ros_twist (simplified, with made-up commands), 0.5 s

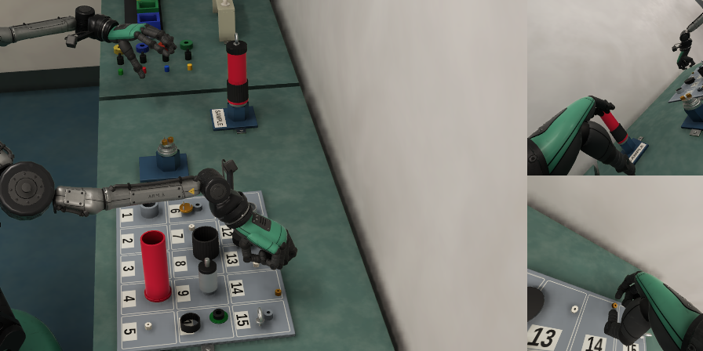R 535 -538 52, -2 2 -100, 82 -58 -3, 11, tips 18 29 106, 18 65 108, 6 43 74, -10 40 66, -21 39 59. L 620 165 154, 39 -60 -70, -39 59 -71, 96, tips 15 12 123, 21 -106 124, 4 -106 125, -12 -107 122, -28 -104 102. Base. Camera -124 -1665 1184, 41 71 -58, 86 -50 0

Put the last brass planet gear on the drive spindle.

right_twist: {linear: {x: -0.001, y: -0.052, z: -0.053}, angular: {x: -0.04, y: -0.02, z: -0.17}}
right_gripper: {position: 0.011}
right_thumb: {thumb_x: 0.000, thumb_y: 0.000, thumb_z: 0.000}
right_index: {index_x: 0.000, index_y: 0.000, index_z: 0.000}
right_middle: {middle_x: 0.000, middle_y: 0.000, middle_z: 0.000}
right_ring: {ring_x: 0.000, ring_y: 0.000, ring_z: 0.000}
right_little: {little_x: 0.000, little_y: 0.000, little_z: 0.000}
left_twist: {linear: {x: 0.000, y: 0.000, z: 0.000}, angular: {x: 0.00, y: 0.00, z: 0.00}}
left_gripper: {position: 0.096}
left_thumb: {thumb_x: 0.000, thumb_y: 0.000, thumb_z: 0.000}
left_index: {index_x: 0.000, index_y: 0.000, index_z: 0.000}
left_middle: {middle_x: 0.000, middle_y: 0.000, middle_z: 0.000}
left_ring: {ring_x: 0.000, ring_y: 0.000, ring_z: 0.000}
left_little: {little_x: 0.000, little_y: 0.000, little_z: 0.000}
cmd_vel: {linear: {x: 0.000, y: 0.000}, angular: {z: 0.000}}
